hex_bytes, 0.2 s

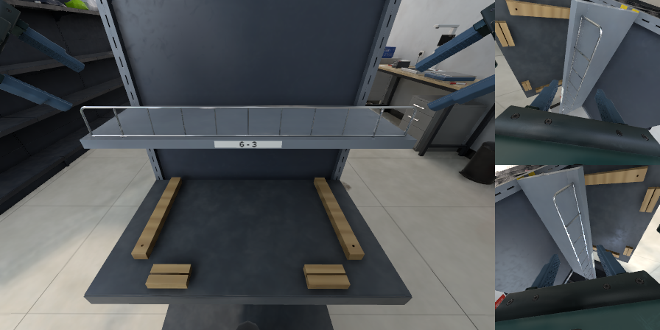R 309 69 343, -44 71 55, -1 61 -79, 70. L -302 70 345, 44 71 55, 0 -62 79, 70. Base. Head 0 34. Camera 527, 0 56 83, 100 0 0

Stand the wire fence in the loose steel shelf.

done
